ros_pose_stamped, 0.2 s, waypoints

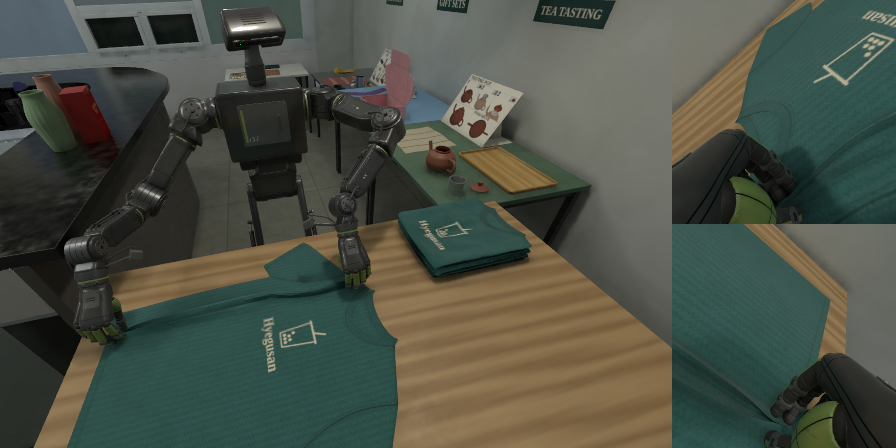R 603 -451 817, 0 0 -100, 100 0 0, 12, tips 15 30 125, 21 56 126, 4 57 126, -12 51 122, -28 52 109. L 605 147 816, 1 1 -100, -100 0 -1, 10, tips 15 -32 125, 21 -58 126, 4 -57 126, -12 -53 122, -28 -54 109. Base. Camera 1151 -17 1488, -76 18 -63, 26 97 -3
right_pose: {position: {x: 0.6028, y: -0.4513, z: 0.8166}, orientation: {x: -0.709, y: -0.705, z: 0.000, w: 0.001}}
right_gripper: {position: 0.0116}
right_thumb: {thumb_x: 0.0150, thumb_y: 0.0302, thumb_z: 0.1249}
right_index: {index_x: 0.0211, index_y: 0.0565, index_z: 0.1262}
right_middle: {middle_x: 0.0042, middle_y: 0.0572, middle_z: 0.1255}
right_ring: {ring_x: -0.0125, ring_y: 0.0511, ring_z: 0.1222}
right_little: {little_x: -0.0281, little_y: 0.0525, little_z: 0.1092}
left_pose: {position: {x: 0.6052, y: 0.1471, z: 0.8163}, orientation: {x: -0.705, y: 0.709, z: 0.000, w: 0.004}}
left_gripper: {position: 0.0105}
left_thumb: {thumb_x: 0.0149, thumb_y: -0.0317, thumb_z: 0.1251}
left_index: {index_x: 0.0210, index_y: -0.0576, index_z: 0.1258}
left_middle: {middle_x: 0.0042, middle_y: -0.0569, middle_z: 0.1255}
left_ring: {ring_x: -0.0125, ring_y: -0.0532, ring_z: 0.1222}
left_little: {little_x: -0.0279, little_y: -0.0538, little_z: 0.1090}
base: {forward: 0.0000, left: 0.0000, turn_left: 0.000}

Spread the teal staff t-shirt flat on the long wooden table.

right_pose: {position: {x: 0.6022, y: -0.4515, z: 0.8125}, orientation: {x: -0.709, y: -0.706, z: 0.002, w: 0.002}}
right_gripper: {position: 0.0000}
right_thumb: {thumb_x: 0.0151, thumb_y: 0.0377, thumb_z: 0.1249}
right_index: {index_x: 0.0211, index_y: 0.0490, index_z: 0.1256}
right_middle: {middle_x: 0.0042, middle_y: 0.0516, middle_z: 0.1255}
right_ring: {ring_x: -0.0124, ring_y: 0.0474, ring_z: 0.1216}
right_little: {little_x: -0.0275, little_y: 0.0495, little_z: 0.1092}
left_pose: {position: {x: 0.6043, y: 0.1474, z: 0.8122}, orientation: {x: -0.705, y: 0.709, z: 0.002, w: 0.003}}
left_gripper: {position: 0.0000}
left_thumb: {thumb_x: 0.0149, thumb_y: -0.0398, thumb_z: 0.1241}
left_index: {index_x: 0.0210, index_y: -0.0510, index_z: 0.1253}
left_middle: {middle_x: 0.0042, middle_y: -0.0514, middle_z: 0.1250}
left_ring: {ring_x: -0.0125, ring_y: -0.0477, ring_z: 0.1212}
left_little: {little_x: -0.0279, little_y: -0.0503, little_z: 0.1090}
base: {forward: 0.0000, left: 0.0002, turn_left: 0.000}
